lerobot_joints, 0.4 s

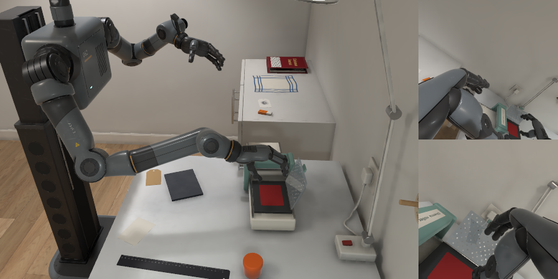R joints 20 22 -14 89 9 -39 19, 724 -245 902, 47 5 -88, 88 9 47, 61, tips 17 8 123, 27 85 125, 6 86 125, -16 86 121. L joints 1 52 9 134 -120 54 -88, 494 123 1123, 34 -88 -34, -89 -41 18, 96, tips 17 13 122, 29 -106 124, 6 -107 125, -18 -107 121. Torso joints 659. Camera 642 -1145 1574, -10 84 -53, 99 10 -2
{"right_j1.pos": 20.0, "right_j2.pos": 22.4, "right_j3.pos": -13.6, "right_j4.pos": 88.9, "right_j5.pos": 8.9, "right_j6.pos": -39.0, "right_j7.pos": 19.3, "right_grip.pos": 64, "right_thumb_x.pos": 16.7, "right_thumb_y.pos": 7.8, "right_thumb_z.pos": 123.5, "right_index_x.pos": 27.1, "right_index_y.pos": 85.4, "right_index_z.pos": 124.8, "right_middle_x.pos": 5.6, "right_middle_y.pos": 85.9, "right_middle_z.pos": 124.6, "right_ring_x.pos": -16.1, "right_ring_y.pos": 86.2, "right_ring_z.pos": 121.1, "left_j1.pos": 1.3, "left_j2.pos": 52.0, "left_j3.pos": 8.6, "left_j4.pos": 134.1, "left_j5.pos": -120.4, "left_j6.pos": 54.4, "left_j7.pos": -88.2, "left_grip.pos": 100, "left_thumb_x.pos": 16.8, "left_thumb_y.pos": 12.6, "left_thumb_z.pos": 122.0, "left_index_x.pos": 29.1, "left_index_y.pos": -105.9, "left_index_z.pos": 123.5, "left_middle_x.pos": 5.6, "left_middle_y.pos": -106.9, "left_middle_z.pos": 124.6, "left_ring_x.pos": -18.0, "left_ring_y.pos": -107.0, "left_ring_z.pos": 121.0, "t1.pos": 659.1}

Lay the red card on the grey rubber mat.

{"right_j1.pos": 13.6, "right_j2.pos": 20.8, "right_j3.pos": -14.7, "right_j4.pos": 87.1, "right_j5.pos": 7.0, "right_j6.pos": -34.6, "right_j7.pos": 18.8, "right_grip.pos": 64, "right_thumb_x.pos": 16.8, "right_thumb_y.pos": 7.4, "right_thumb_z.pos": 123.5, "right_index_x.pos": 26.7, "right_index_y.pos": 85.6, "right_index_z.pos": 124.7, "right_middle_x.pos": 5.6, "right_middle_y.pos": 85.6, "right_middle_z.pos": 124.6, "right_ring_x.pos": -16.6, "right_ring_y.pos": 86.4, "right_ring_z.pos": 121.1, "left_j1.pos": 1.3, "left_j2.pos": 52.0, "left_j3.pos": 8.5, "left_j4.pos": 134.1, "left_j5.pos": -120.5, "left_j6.pos": 54.4, "left_j7.pos": -88.1, "left_grip.pos": 100, "left_thumb_x.pos": 16.8, "left_thumb_y.pos": 12.6, "left_thumb_z.pos": 122.0, "left_index_x.pos": 29.1, "left_index_y.pos": -105.9, "left_index_z.pos": 123.5, "left_middle_x.pos": 5.6, "left_middle_y.pos": -106.9, "left_middle_z.pos": 124.6, "left_ring_x.pos": -18.0, "left_ring_y.pos": -107.0, "left_ring_z.pos": 121.0, "t1.pos": 659.1}
